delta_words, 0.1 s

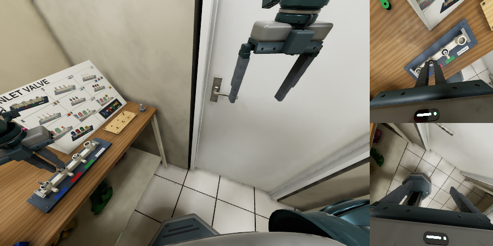R 204 199 299, 0 100 0, 100 0 6, 128. L -475 441 203, 0 100 0, 77 0 64, 15. Base. Camera 514, 0 72 70, 100 0 0

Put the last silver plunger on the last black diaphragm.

R right 0 L left 1 up 6 open 6 B500500500
